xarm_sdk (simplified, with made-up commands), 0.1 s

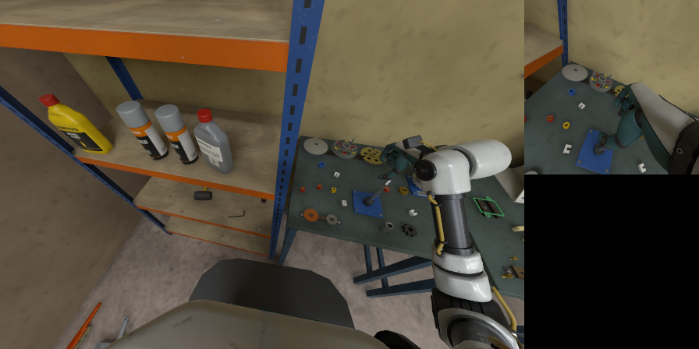R 497 -312 170, 10 27 -96, 99 -13 6, 36, tips 16 7 121, 16 73 108, 6 44 74, -10 40 66, -21 39 60. Base. Head 9 51. Camera 80 6 604, 60 10 -79, 15 -99 -1
arm.set_servo_cartesian([496.9, -311.9, 169.9, 176.4, -16.0, 83.3])
arm.set_gripper_position(322)
arm.move_thumb(15.6, 7.0, 121.1)
arm.move_index(16.5, 73.0, 107.7)
arm.move_middle(6.3, 43.6, 74.3)
arm.move_ring(-9.8, 39.7, 66.0)
arm.move_little(-21.4, 39.2, 59.8)
base.move(0.0, 0.0, 0.0)
head.move(8.8, 50.7)

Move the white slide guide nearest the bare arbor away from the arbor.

arm.set_servo_cartesian([480.5, -267.2, 118.4, 176.1, -10.7, 90.8])
arm.set_gripper_position(221)
arm.move_thumb(16.1, 17.8, 106.7)
arm.move_index(16.7, 69.8, 107.5)
arm.move_middle(6.6, 43.4, 74.7)
arm.move_ring(-9.8, 39.7, 65.9)
arm.move_little(-21.2, 39.2, 59.7)
base.move(0.0, -0.1, 0.0)
